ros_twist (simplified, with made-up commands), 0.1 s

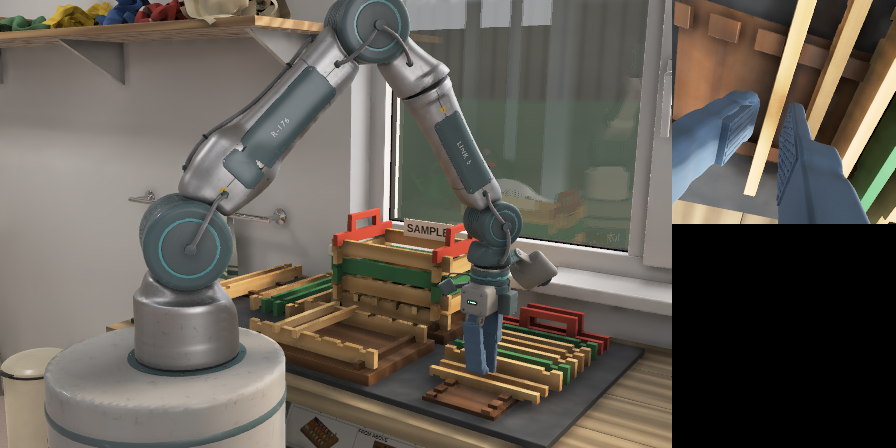R 513 -134 60, 0 1 -100, 94 33 0, 21. Base. Camera -356 -987 526, 54 82 -18, 84 -55 1

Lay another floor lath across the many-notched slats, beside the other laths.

twist: {linear: {x: 0.002, y: -0.001, z: -0.068}, angular: {x: 0.00, y: 0.00, z: 0.00}}
gripper: {position: 0.021}
cmd_vel: {linear: {x: 0.000, y: 0.000}, angular: {z: 0.00}}
